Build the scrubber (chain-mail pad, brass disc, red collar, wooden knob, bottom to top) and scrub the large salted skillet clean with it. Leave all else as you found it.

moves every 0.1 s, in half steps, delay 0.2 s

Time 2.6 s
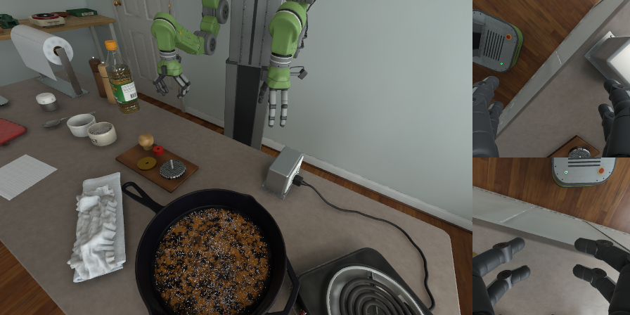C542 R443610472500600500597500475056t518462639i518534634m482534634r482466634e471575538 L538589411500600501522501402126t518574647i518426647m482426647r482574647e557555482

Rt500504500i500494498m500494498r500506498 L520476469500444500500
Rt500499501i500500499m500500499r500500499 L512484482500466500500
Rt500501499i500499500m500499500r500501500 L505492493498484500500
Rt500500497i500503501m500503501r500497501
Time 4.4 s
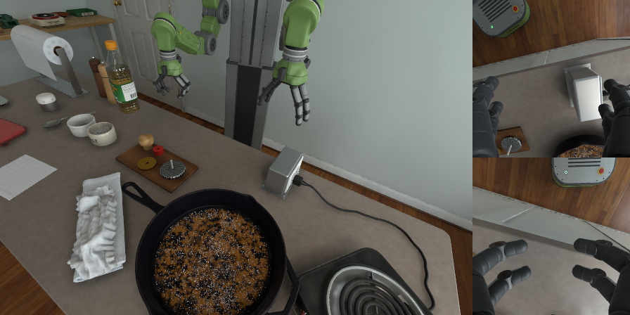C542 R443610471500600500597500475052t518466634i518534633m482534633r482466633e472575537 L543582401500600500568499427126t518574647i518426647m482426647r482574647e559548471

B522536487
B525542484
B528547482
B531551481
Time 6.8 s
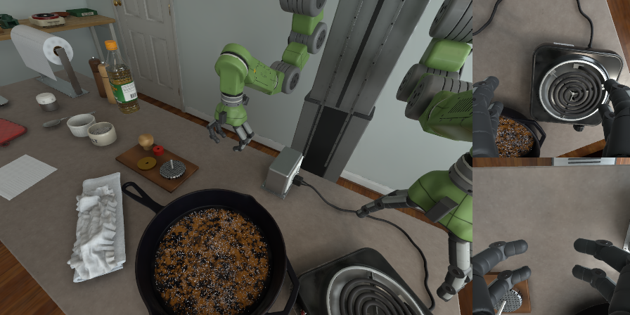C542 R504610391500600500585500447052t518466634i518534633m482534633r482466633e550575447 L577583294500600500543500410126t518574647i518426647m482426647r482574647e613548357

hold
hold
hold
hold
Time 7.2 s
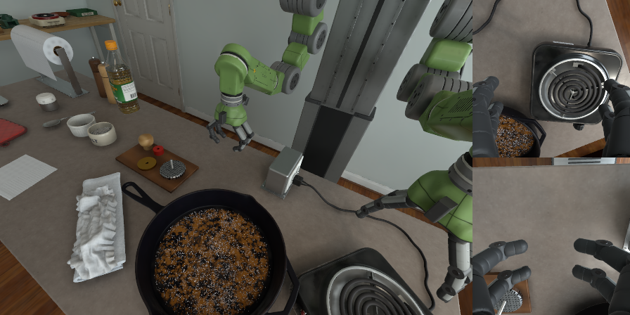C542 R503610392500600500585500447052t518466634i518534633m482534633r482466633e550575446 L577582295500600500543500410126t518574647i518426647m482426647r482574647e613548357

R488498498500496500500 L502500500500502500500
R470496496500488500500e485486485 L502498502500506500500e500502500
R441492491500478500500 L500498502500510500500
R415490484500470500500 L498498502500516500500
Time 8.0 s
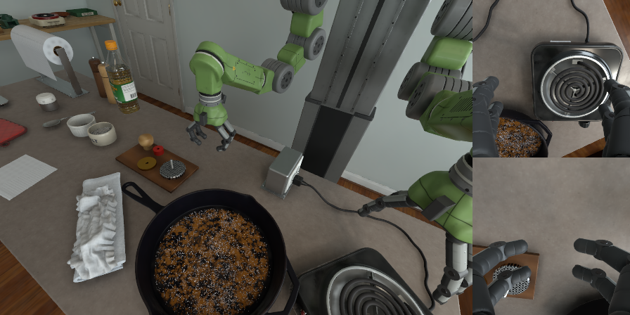C542 R486608388501600501594499466052t518466634i518534633m482534633r482466633e539570437 L577582294500600500532500405126t518574647i518426647m482426647r482574647e613547356

R378478475498442502500 L498496500500534500500
R380478478497440504500 L498496500500530500500
R388478479497442504500 L500498500500524500500
R402480482497450504500 L500498500500520500500
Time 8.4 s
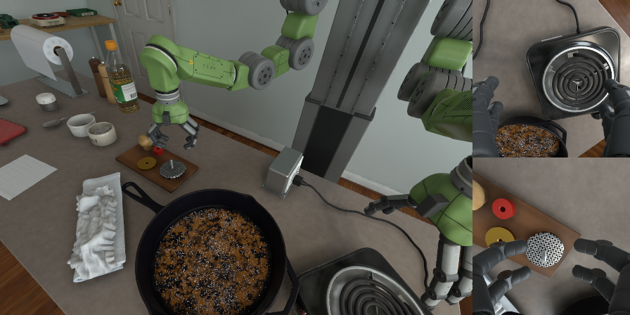C542 R460605382502600501600498504052t518466634i518534633m482534633r482466633e519561426 L576582293500600500508500400126t518574647i518426647m482426647r482574647e613545356

R432484485499464504500 L502498500500512500500
R459488492499478504500 L502498500500508500500
R484492497499488504500
hold
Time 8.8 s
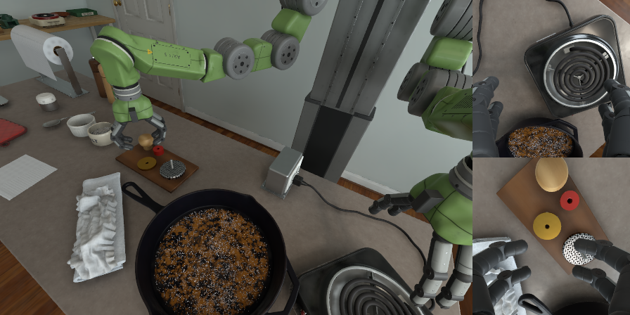C542 R439602378501600501592499539052t518466634i518534633m482534633r482466633e503551419 L575582292500600500493500400126t518574647i518426647m482426647r482574647e612544355

hold
hold
hold
hold
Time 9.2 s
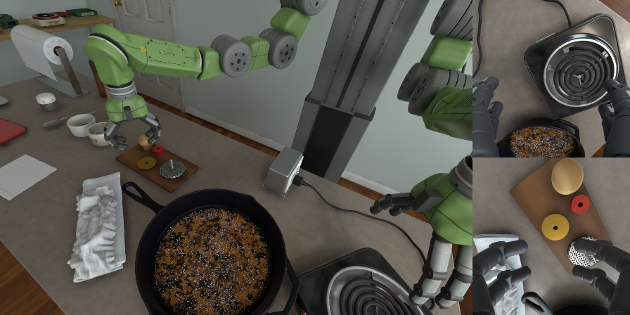C542 R437601377500600500590500544052t518466634i518534633m482534633r482466633e502550418 L575582292500600500491500400126t518574647i518426647m482426647r482574647e612544355

R501510504
R504522509
R507544516
R507562518
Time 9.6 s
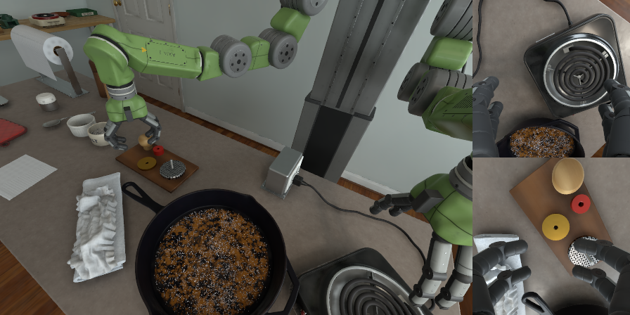C542 R437602377500600500590500544052t518466634i518534633m482534633r482466633e502551418 L575582292500600500491500400126t518574647i518426647m482426647r482574647e612544355

R505572515
R502570509
R504560503
R504548501e500528500
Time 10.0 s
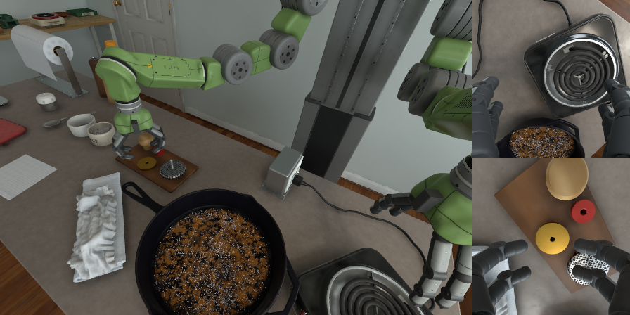C542 R438614380500600500590500544052t518466634i518534633m482534633r482466633e503557420 L575582292500600500491500400126t518574647i518426647m482426647r482574647e612544355

R502536500
R502526502t500504497i500498497m500498497r500502497
R502512502t500506497i500495497m500495497r500505497
R504510503i500500499
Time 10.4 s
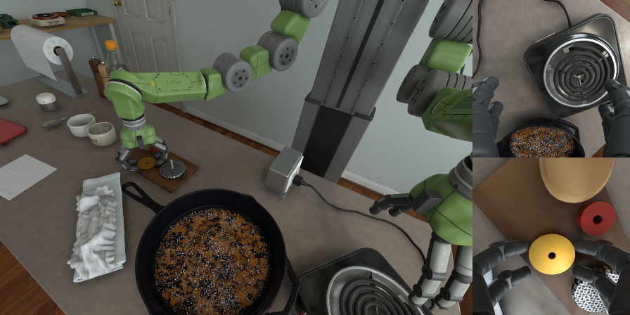C542 R438626381500600501590500544052t518466634i518534633m482534633r482466633e504563421 L575582292500600500491500400126t518574647i518426647m482426647r482574647e612545355

R504508503t500497501i500501502m500496500r500504500
Rm500500501r500505500
Rt500500501i500496499m500497499r500503499
Rt500505499i500490496m500490496r500510496
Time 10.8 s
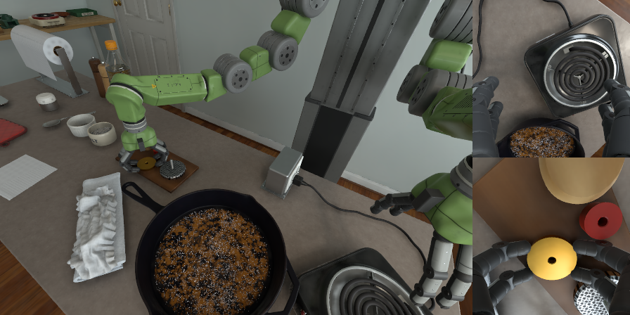C542 R437627380499600500590501544046t518470631i518532631m482531630r482470631e504564421 L575582293500600500491500400126t518574647i518426647m482426647r482574647e612544355

Rt500510497i500484493m500484493r500515493
Rt500510498i500484494m500485494r500516494
R506504503
R506496503
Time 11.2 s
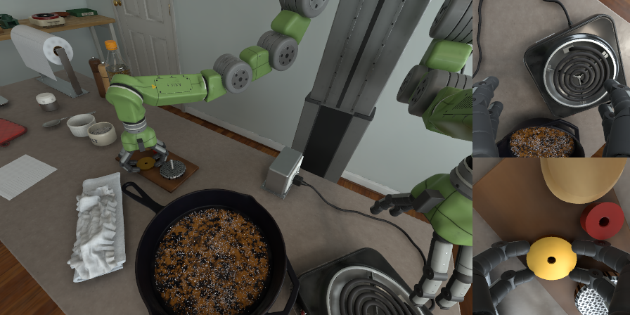C542 R437627380499600500590501544045t518469631i518530630m482529630r482472630e504564421 L575582292500600500491500400126t518574647i518426647m482426647r482574647e612544355

R506486503
R504468503r500516493
R502450500
R506434499
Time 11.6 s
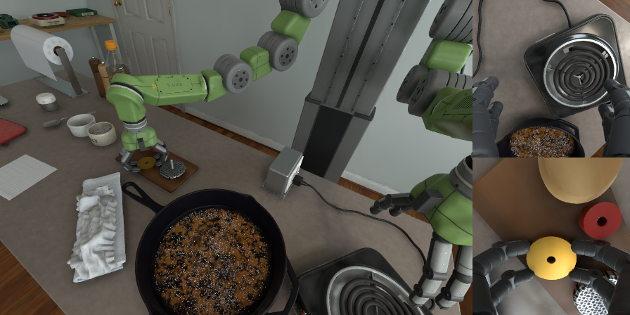C542 R438627381499600500590500544044t519470632i518530630m482528630r482472631e504564421 L575582292500600500491500400126t518574647i518426647m482426647r482574647e612544355

R514428499500498498500
R527442495500490498500
R540464491500482500500
R557486486500474500500
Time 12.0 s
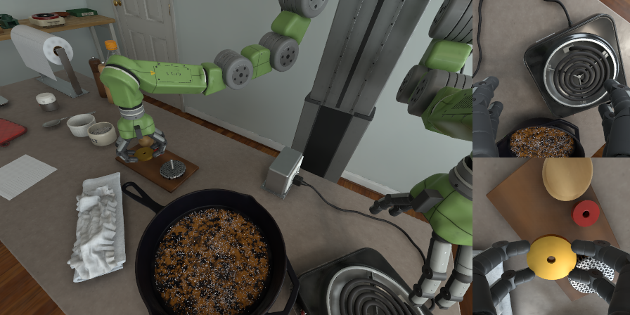C542 R438615380500600500590500544044t519470632i518530630m482528630r482472631e504560421 L575582292501600500491500400126t518574647i518426647m482426647r482574647e612544355

R569498480500468500500
R569504480500468498500
R564504484500472498500
R547502490500480500500
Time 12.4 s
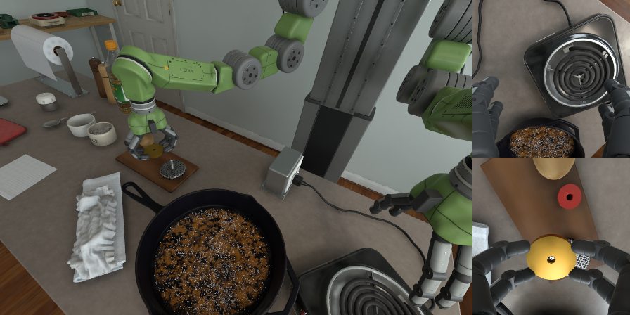C542 R449611377499600500580501559044t519470632i518530630m482528630r482472631e512561421 L575582292501600500491500400126t518574647i518426647m482426647r482574647e612544355

R529502495500488500500
R513498498
R504498499500498498500
R502498500
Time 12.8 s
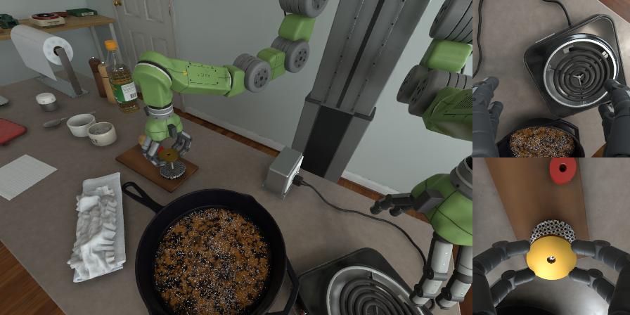C542 R459612375499600500570501571044t519470632i518530630m482528630r482472631e519563423 L575582292500600500491500400126t518574647i518426647m482426647r482574647e612544355

Rt500510496m500486495
hold
R504502501
R506508501
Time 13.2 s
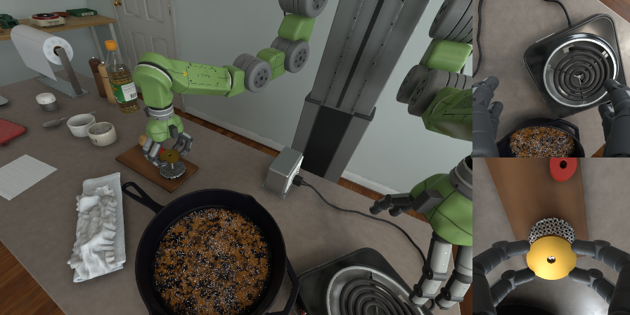C542 R459612374500600500570500572044t519470632i518530630m482528630r482472631e519563422 L575582292500600500491500400126t518574647i518426647m482426647r482574647e612544355

R506514501
R504516501
R502520500
R502522502
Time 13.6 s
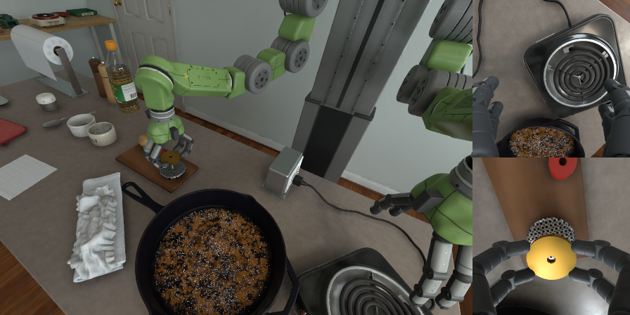C542 R460614374500600500570500572044t519470632i518530630m482528630r482472631e519564422 L575582292500600500491500400126t518574647i518426647m482426647r482574647e612544355

R502528502
R502532502
R502526500
R502518500t500508497i500489497m500489497r500512495
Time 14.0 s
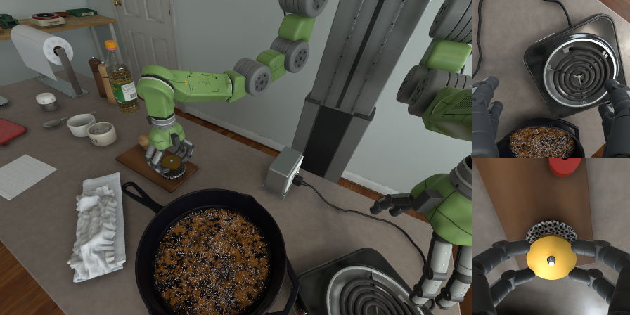C542 R460620374500600500570499572044t519470632i518530630m482528630r482472631e519567423 L575582292500600500491500400126t518574647i518426647m482426647r482574647e612544355

Rt500503499i500496499m500496499r500504498
R504500503t500499501i500500499m500500499r500499500
R504498503i500501500m500501500r500498501
R502494502t500498504i500502501m500502500r500498501
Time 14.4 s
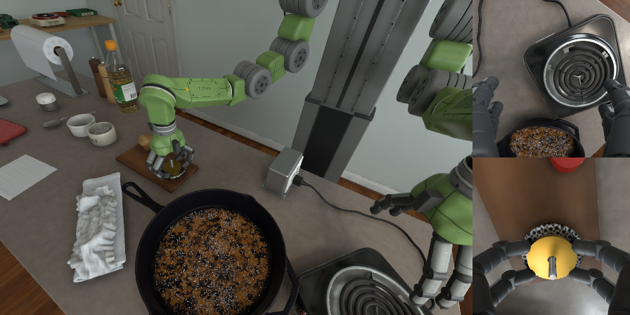C542 R460624374500600500570500572045t519470631i518530631m482529630r482472630e519568423 L575582292500600500491500400126t518574647i518426647m482426647r482574647e612544355

Rt500497505m500502500r500498500
hold
Rt500497502
hold
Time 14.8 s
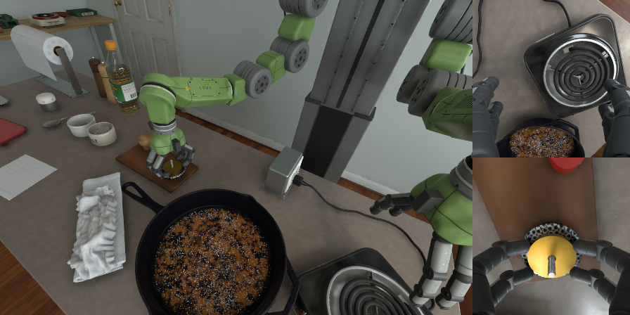C542 R460623374500600500570500572048t519469634i518532631m482530630r482470631e520568423 L575582292500600500491500400126t518574647i518426647m482426647r482574647e612544355

Rt500497500
R502492500t500498499
R502478502t500499498
R499456504t500501498i500501502m500502503r500497502
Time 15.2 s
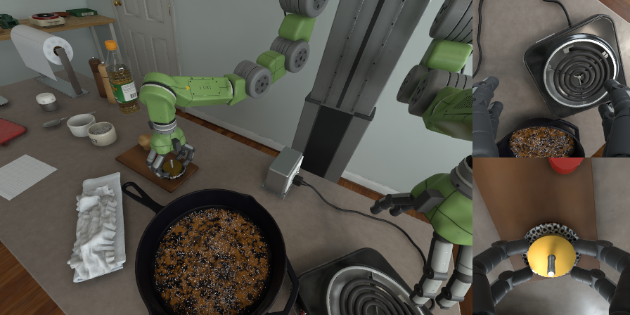C542 R460623374500600500570500572050t519467635i518533631m482531630r482469631e520568423 L575582292500600500491500400126t518574647i518426647m482426647r482574647e612544355

R496440511t500503497i500497500m500498501r500503500
R485444526500494500500t500509497i500491499m500492500r500509499
R471460543500486500500t500512498i500488498m500489499r500511499
R458482559500482500500t500509499m500494499r500506499
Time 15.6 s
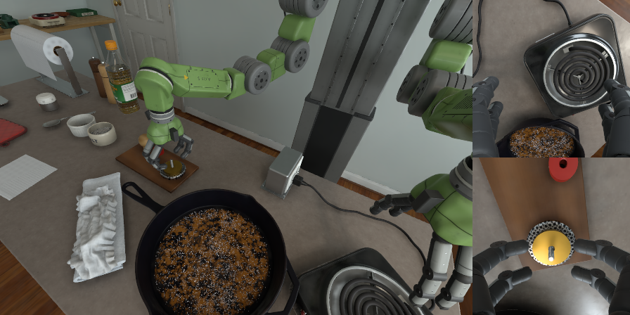C542 R459613375500600500569500572048t519468632i518532632m482531632r482469632e519565423 L575582292500600500491500400126t518574647i518426647m482426647r482574647e612544355

R451498568500480500500m500495500r500505500
R451504568500480500500t500497500i500499500m500499500r500501500
R454504563500482500500t500499499i500496498m500495498r500505498
R467502545502488500500t500499500i500499500m500498500r500501500
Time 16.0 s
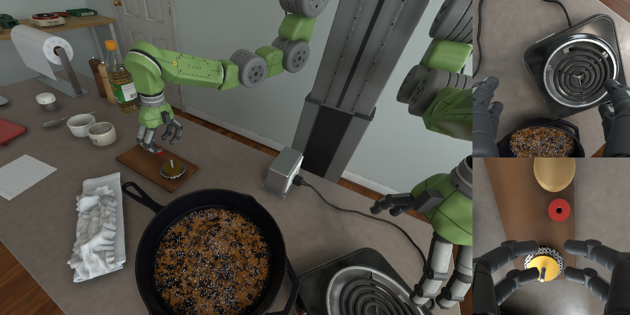C542 R450610388500600500559500581027t519479631i518522631m482522631r482478631e515561427 L575582292500600500491500400126t518574647i518426647m482426647r482574647e612544355

R482500529502492502500t500502499i500497499m500497499r500503499
R495498513t500506498i500492497m500492497r500508497
R501498504t500502500i500499500m500499500r500501500
Ri500503501m500502501r500497501
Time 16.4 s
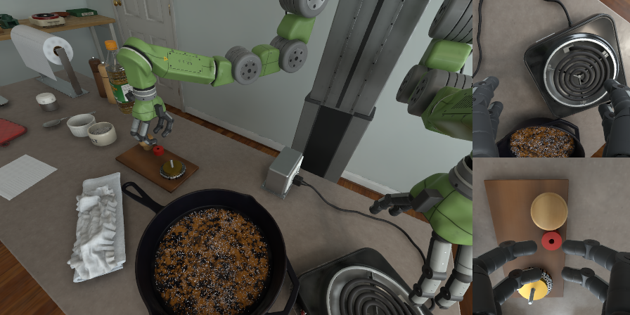C542 R443611396500600500552500585026t519478630i518519630m482519630r482481630e512560430 L575582292500600500491500400126t518574647i518426647m482426647r482574647e612544355

Ri500505502m500505502r500495502
R502500500
R502508500
R502520500
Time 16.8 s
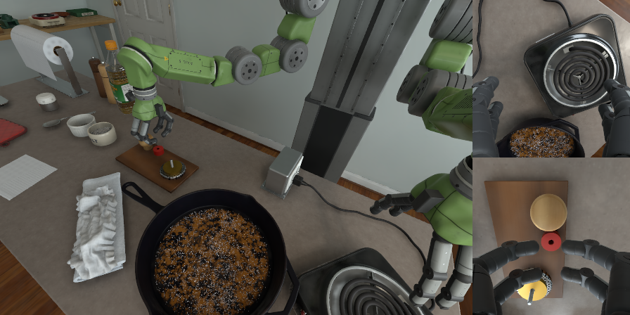C542 R443611396500600500552500585024t519480630i518519630m482519630r482481630e512560430 L575582292500600500491500400126t518574647i518426647m482426647r482574647e612544355

R502536500
R502548500
R504550501
R504542501t500504500i500498500m500498500r500502500
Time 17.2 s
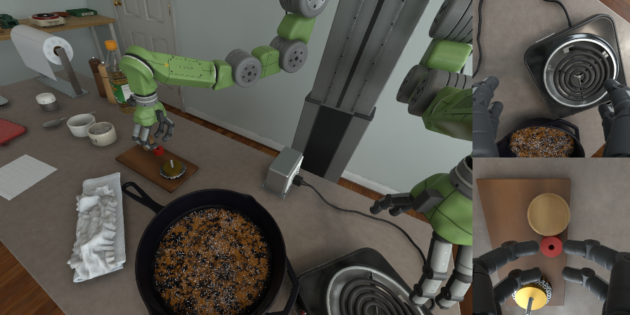C542 R443617396500600500552500585025t519479630i518520630m482520630r482480630e512563430 L575582292500600500491500400126t518574647i518426647m482426647r482574647e612544355

R502532500t500506500i500495500m500495500r500505500
R502522500t500506500
R504512503i500495500m500495500r500505500
Rt500502500i500495500m500495500r500505500
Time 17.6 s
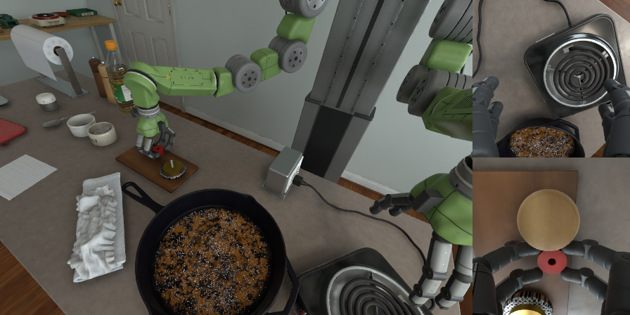C542 R443626396500600500552500585018t519484630i518518630m482518630r482483630e512567430 L575582292500600500491500400126t518574647i518426647m482426647r482574647e612544355

Rt500499500i500495500m500495500r500505500
Rt500500499i500497499m500497499r500503499
Rt500504497i500492495m500492495r500509495
Rt500508495i500488492m500488492r500514491
